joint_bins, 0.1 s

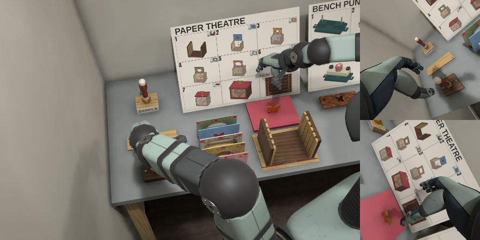R joints 149 28 38 111 46 -5 -14, 529 -182 954, 0 0 -100, 100 0 0, 81, tips 13 -10 103, 18 89 104, 3 90 105, -11 90 102. L joints 168 4 -15 114 -16 -18 -17, 502 258 992, 1 0 -100, -98 19 -1, 50, tips 12 -8 104, 20 -71 105, 5 -70 105, -8 -33 56. Torso joints 607. Base. Camera -28 397 1856, 52 -24 -82, -51 -86 -8

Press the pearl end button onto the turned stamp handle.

done
